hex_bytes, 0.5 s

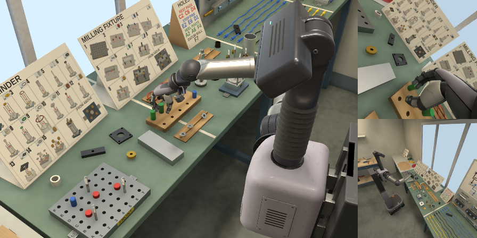R -62 883 1093, -1 100 0, -92 -1 39, 26, tips 13 20 104, 20 59 105, 5 59 105, -8 34 56. Base. Camera 1819, 0 65 76, 100 1 0

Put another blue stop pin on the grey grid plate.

1A568A82A7F78047ACAD9800800800800800800800800800800800800800800800
